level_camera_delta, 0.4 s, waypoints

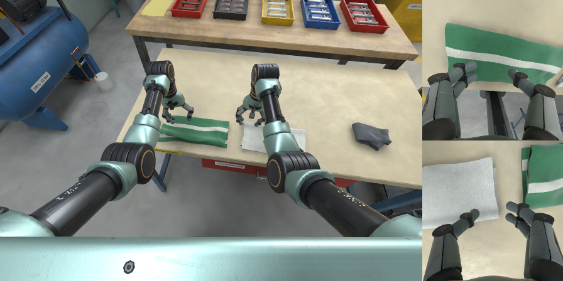R 159 631 482, -4 100 -2, -96 -3 27, 46, tips 0 -32 146, 12 31 146, -12 31 147. L -130 632 501, 13 99 -2, 99 -13 0, 54, tips 0 36 145, 12 -35 146, -12 -35 147. Base. Head 0 58. Camera 1509, 0 85 53, 100 0 0

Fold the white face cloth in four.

R492555482502489493500t500500500i500500500m500500500 L500500500500500500501t500500500i500500500m500500500 B500500500
